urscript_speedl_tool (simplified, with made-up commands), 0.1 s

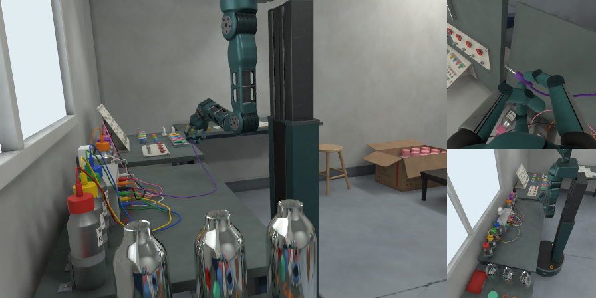R -164 294 1707, -39 83 40, -4 42 -91, 21, tips 0 29 107, 12 7 152, -12 7 152. Base. Camera 447, -1 20 98, 100 5 0

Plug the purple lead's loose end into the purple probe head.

speedl(in_tool([-0.271, 0.012, -0.104, -0.28, -0.94, 0.83]), a=5)
rq_move(244)
set_thumb([0.000, 0.000, 0.000])
set_index([0.000, 0.000, 0.000])
set_middle([0.000, 0.000, 0.000])
set_base([0.000, 0.000, 0.00])
